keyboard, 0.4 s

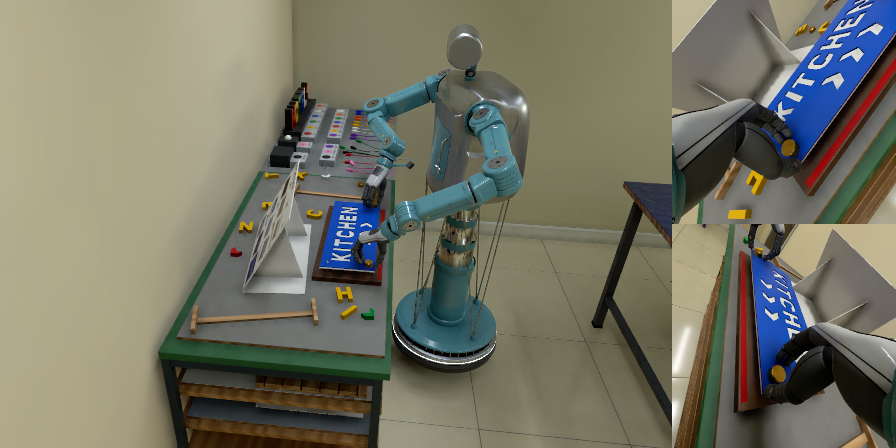R 164 922 1746, -2 100 -2, -68 -3 -73, 41, tips 15 18 124, 24 74 125, 7 75 125. L 124 923 1358, -2 100 0, 92 2 -38, 36, tips 15 -21 124, 24 -72 126, 6 -72 125. Base. Camera 1820, 1 50 86, 100 -2 0

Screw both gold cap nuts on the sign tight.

R> q21 x1 L> w1 q20
